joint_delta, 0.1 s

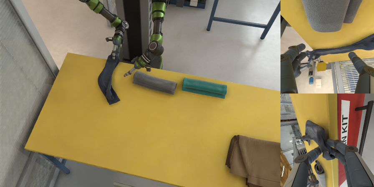R joints -88 -12 58 -96 -93 -47, 311 -35 818, 83 0 -56, -56 0 -83, 0, tips 0 -10 146, 12 7 148, -12 7 147. L joints 8 -15 93 60 -53 144, 410 107 878, -2 -62 -78, 97 -20 14, 106, tips 0 62 146, 12 -60 147, -12 -60 146. Torso joints 779. Base. Camera 1323 444 2328, -45 -14 -88, -24 97 -3

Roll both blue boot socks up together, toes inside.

R535454615531576434500t500511495i500491496m500492497 L500500500500500500501t500500500i500500500m500500500 B500500500
